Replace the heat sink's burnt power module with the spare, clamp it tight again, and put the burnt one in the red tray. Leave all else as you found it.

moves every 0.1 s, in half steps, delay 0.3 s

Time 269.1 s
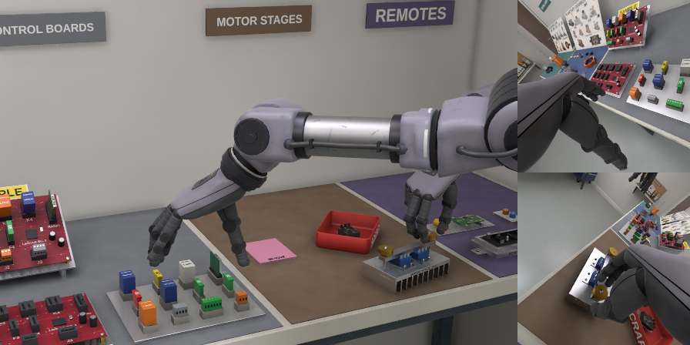C519 R585640581500600502423501436036t515521624i523572626m505573625r489540566l473538559e667548573 L484616497500600500599500483096t515512623i526395624m505394625r484394622l460398603e575552447

R499498501497372497500
R499498501500374497500
R497498500500386497500t500503500i500497500m500497500
R497498497499410496500t500505500i499494500m500495500
R499500499501442496500t500505500m500495500
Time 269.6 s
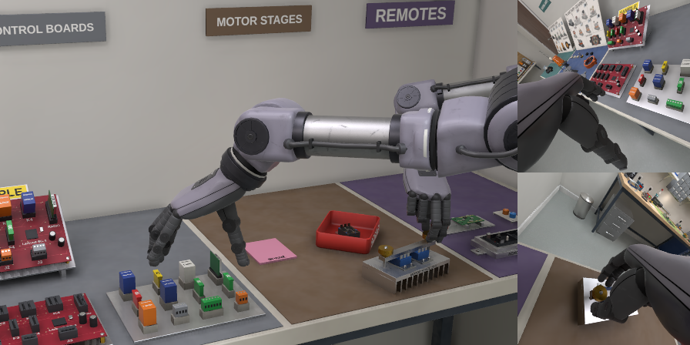C519 R584640581498600500520500402036t515521624i523572626m505573625r489540566l473538559e642557570 L483616497500600500599500483096t515512623i526395624m505394625r484394622l460398603e575552447

R501504501503472497500t500505500i499494500m500495500
R501508501501490499500t500504500i499494500m500495500
R500506500t500504500i499494500m500495500
Rt500499500i500499500m500495500
Rt501505499i500496499m500498499
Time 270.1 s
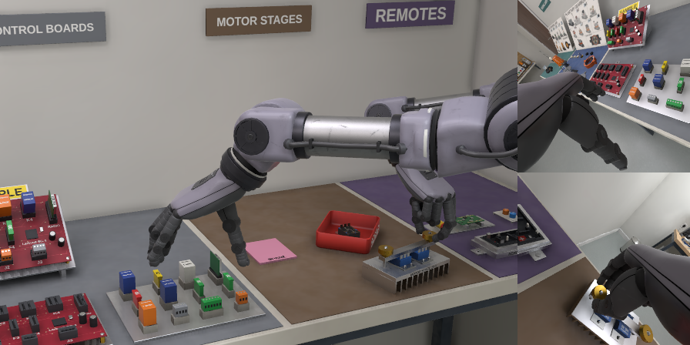C519 R584640581499600500571500429023t515527624i522565626m505566625r489540566l473538559e628563559 L484616497500600500599500483096t515512623i526395624m505394625r484394622l460398603e575552447

Rt502513497i499493498m500496498r500500498l500500498
R499500501500508500500t502517495i499491497m500494497r500500497
R500500500500528500500t501513496i499492497m500495498r500500497l500500498
R500500500500556500500r500500497l500500498
R500500500500588500500r500500497l500500498
R499500499500612500500t502513497r500500497l500500498
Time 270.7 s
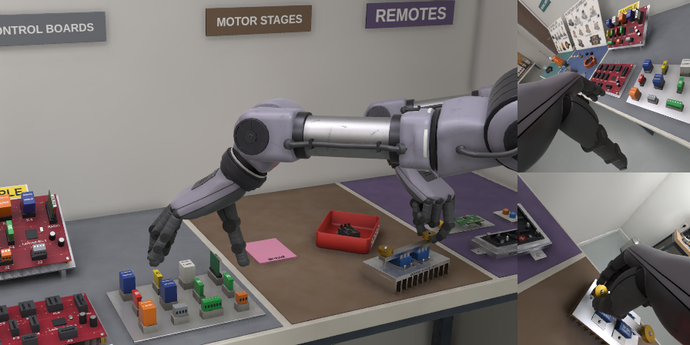C519 R584641581500600500569500428018t515529624i522563626m505563625r489540564l473538557e627563559 L484616497500600500599500483096t515512623i526395624m505394625r484394622l460398603e575552447

R499500499500624500500t502515496i499491497m500494497r500501497l500500498
R499500499499626501500t502517495i499490497m500493497r500501497l500501498
R499500499499626501500i499489497l500501498
R499500499500622503500r500501498l500501498
R499500499500618503500l500501498
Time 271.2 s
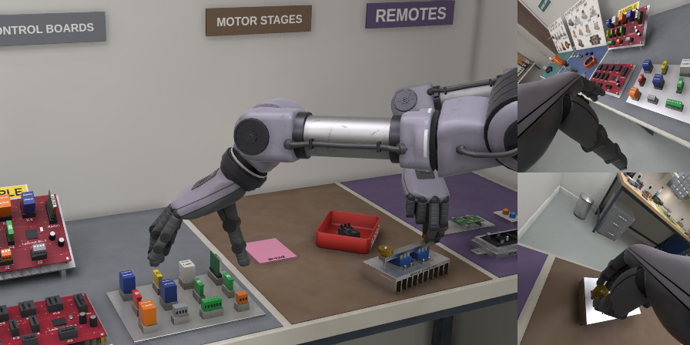C519 R584641581501600501499501400018t514530624i522563625m505563625r489541559l473538554e643557570 L484616497500600500599500483096t515512623i526395624m505394625r484394622l460398603e575552447

R500500500500610503500
R499500501500600503500
R500500500503594503500
R500500500503590503500
R499500499503590503500
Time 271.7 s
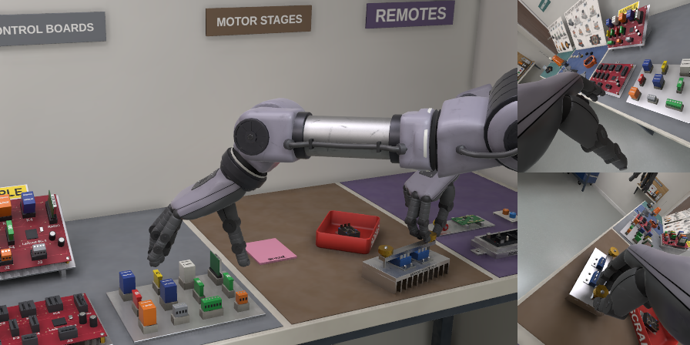C519 R584641580502600499413501451018t514530624i522562626m505563625r488542556l472540551e667549572 L484616497500600500599500483096t515512623i526395624m505394625r484394622l460398603e575552447

R499500499503590500500t504518494r500501500
R499500499503592500500
R499500501503598500500
R497500500503608500500
R499500501501618499500
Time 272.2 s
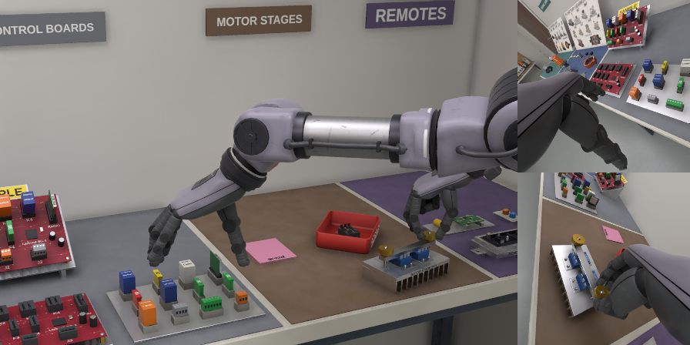C519 R584641580500600499405501530018t514530624i522562626m505563625r488542556l472540551e676556551 L484616497500600500599500483096t515512623i526395624m505394625r484394622l460398603e575552447

R499500501501622499500
R499500501503628497500
R500498500503626497500
R500498500500626497500
R500500500500626497500
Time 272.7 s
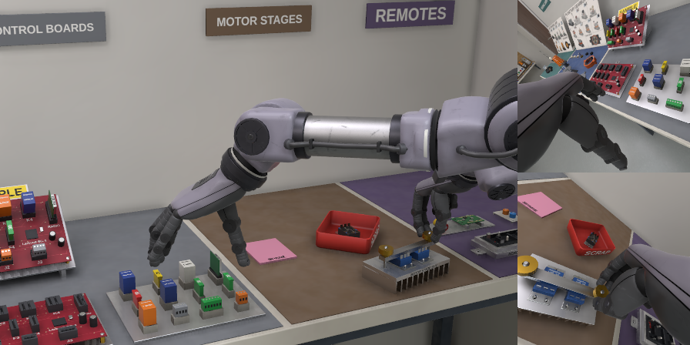C519 R584641581499600499469501595018t515530624i522562626m505563625r488543556l472540551e665565533 L484616497500600500599500483096t515512623i526395624m505394625r484394622l460398603e575552447

R500498500500626497500
R501498499499620496500
R501498499499598496500
R500498497499568496500t502513496i499492497m500495498
R500496497497538497500t501504499i500497499m500498499
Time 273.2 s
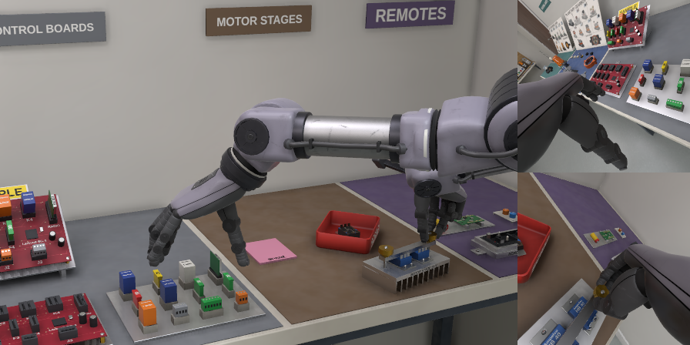C519 R584641581498600501571501570018t514530624i522562626m505563625r488543556l472540551e639570532 L484616497500600500599500483096t515512623i526395624m505394625r484394622l460398603e575552447

R499494499t500499500i500501500m500501500
hold
R500496500500500500500
Rt500499500i500501500m500500499
Rt500497500i500502500m500502500
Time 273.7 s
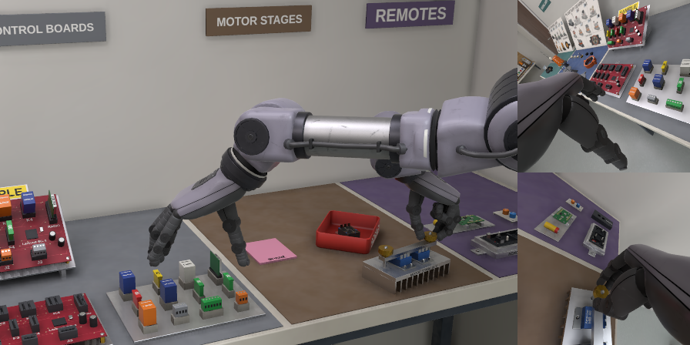C519 R584641581500600500597500524020t514529624i522564626m505564625r488543556l472540551e628569539 L484616497500600500599500483096t515512623i526395624m505394625r484394622l460398603e575552447

Rt501493500i501508499m500507500r500499503l500499502
Rm500507500r500499505l500499504
Rt501497500m500504500r500499505l501498505
Ri500501500r500499505l500499505
R500500500500498500500r500499504l500499504
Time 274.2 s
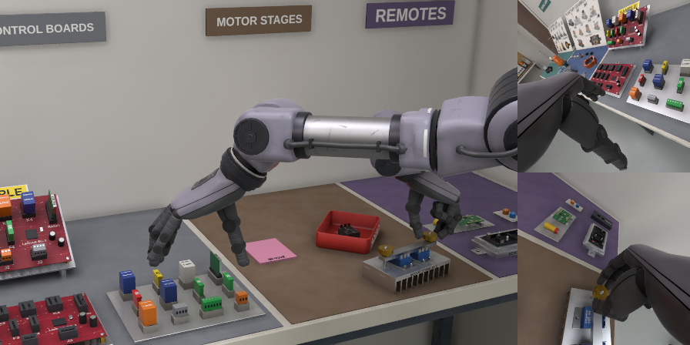C519 R584640581500600500597500524025t514526624i522566626m505566625r488543556l472540551e628569539 L484616497500600500599500483096t515512623i526395624m505394625r484394622l460398603e575552447

R500498500500486500500r500499504
R500498500500466500500
R500498497500436500500l500500501
R500500497500410500500
R500500497500396500500
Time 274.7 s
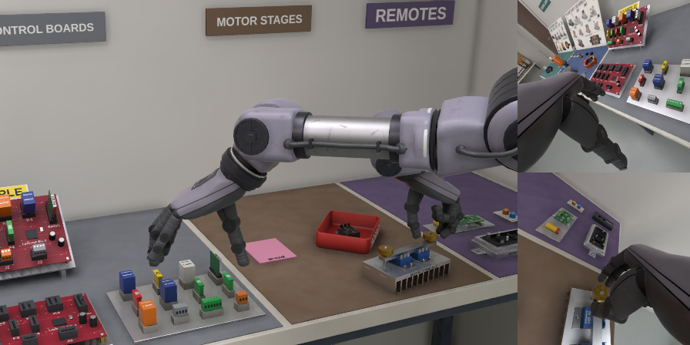C519 R584640581500600500596500527035t515522624i523572625m505572625r489541565l473537559e629569539 L483616497500600500599500483096t515512623i526395624m505394625r484394622l460398603e575552447

R501500499501390501500
R501500499501388501500
R501500499501388501500
R500498500501388501500
R501498499501386501500
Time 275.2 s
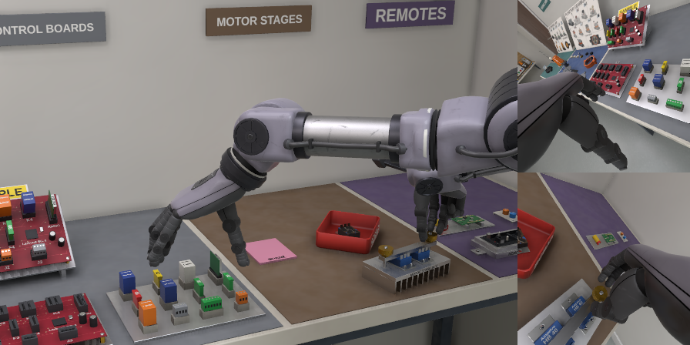C519 R584640581500600499550500587035t515522624i523572625m505572625r489540566l473537560e644570530 L483616497500600500599500483096t515512623i526395624m505394625r484394622l460398603e575552447

R501500499500386503500
R501500499499388501500
R501498501499392501500
R501498501499396501500
R501498501500414503500t500504500i500496500m500496500
